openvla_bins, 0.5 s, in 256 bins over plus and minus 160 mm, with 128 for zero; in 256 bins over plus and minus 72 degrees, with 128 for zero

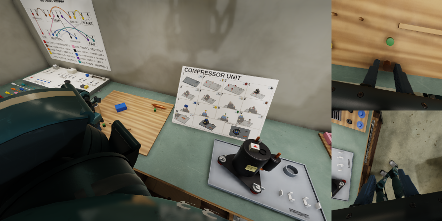R 470 276 102, -1 76 66, 12 65 -75, 48. L -340 102 680, 0 75 66, 90 28 -32, 31. Base. Head 48 41. Camera 553, 0 -75 -66

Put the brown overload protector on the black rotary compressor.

128 128 128 128 128 128 110 128 128 128 128 127 127 0 128 128 128 128 128
